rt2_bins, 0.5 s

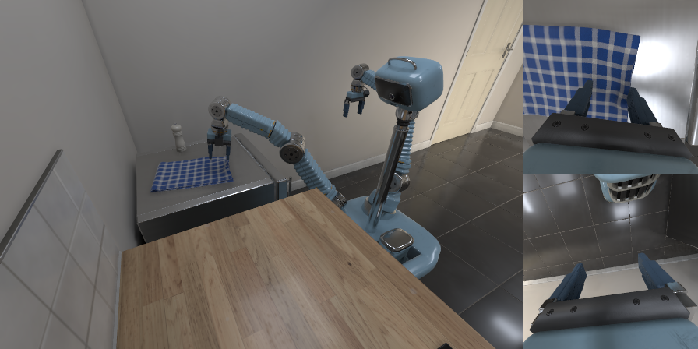R 425 -202 931, 0 0 -100, 0 100 0, 94. L 334 616 911, 16 10 -98, -34 -93 -15, 62. Camera -575 806 1405, 77 -33 -55, -41 -91 -4

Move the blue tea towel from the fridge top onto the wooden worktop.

0 128 128 128 128 128 128 0 128 150 129 158 171 76 67
